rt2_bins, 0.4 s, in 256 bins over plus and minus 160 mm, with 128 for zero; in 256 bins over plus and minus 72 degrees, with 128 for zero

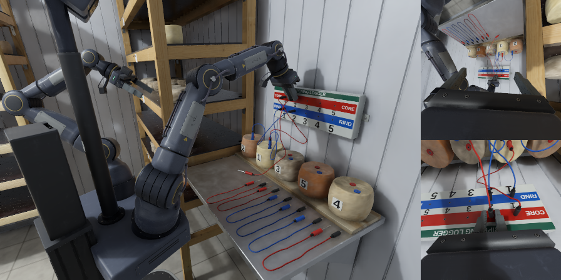R 681 -308 1235, 54 -21 -82, 36 93 0, 18. L 231 104 1292, 52 -63 -58, 77 64 0, 110. Base. Camera -213 -681 1404, 67 65 -36, 68 -73 -5

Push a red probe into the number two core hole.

0 89 147 145 141 132 117 175 128 128 128 128 128 128 0 128 128 128
